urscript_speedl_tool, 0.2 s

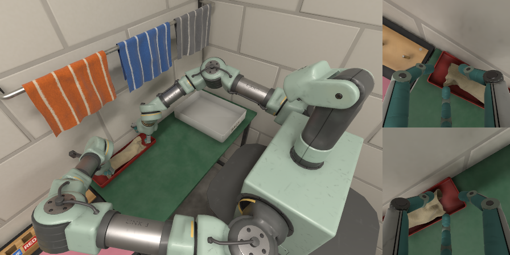R -247 726 675, -32 88 35, 92 38 -10, 54, tips 0 -35 147, 30 17 147, -31 17 147. L -413 728 468, -41 88 24, -30 -38 88, 53, tips 0 35 147, 30 -17 146, -30 -18 147. Base. Camera 1625, -2 72 70, 100 3 0

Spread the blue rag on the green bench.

speedl(in_tool([0.004, 0.008, -0.034, 0.00, 0.00, 0.00]), a=5) # right
rq_move(159) # right
set_thumb([0.000, 0.000, 0.000]) # right
set_index([0.000, 0.000, 0.000]) # right
set_middle([0.000, 0.000, 0.000]) # right
speedl(in_tool([0.006, -0.007, -0.031, 0.00, 0.00, 0.00]), a=5) # left
rq_move(159) # left
set_thumb([0.000, 0.000, 0.000]) # left
set_index([0.000, 0.000, 0.000]) # left
set_middle([0.000, 0.000, 0.000]) # left
set_base([0.000, 0.000, 0.00])
